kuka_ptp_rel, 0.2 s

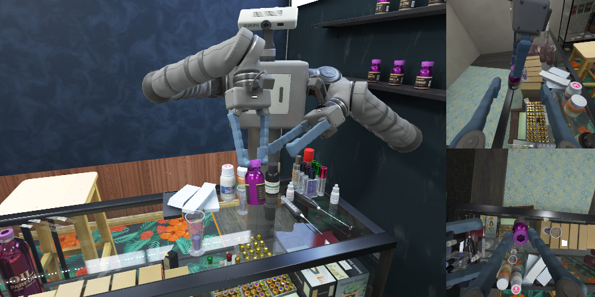R joints 94 23 -74 85 -140 115 168, 640 -62 1116, 33 10 -94, 55 -83 11, 32. L joints 57 37 -45 115 -130 65 -34, 585 9 1124, 48 -77 -42, -87 -37 -33, 91. Camera 1200 -75 1355, -93 -9 -35, -9 100 -2

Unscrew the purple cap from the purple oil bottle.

R: PTP_REL {A1 -0.01, A2 -0.01, A3 -0.04, A4 0.15, A5 -0.20, A6 0.00, A7 0.35}
R: GRIP(22.0)
L: PTP_REL {A1 -0.91, A2 -2.44, A3 -0.82, A4 -4.19, A5 0.00, A6 -2.35, A7 -2.28}
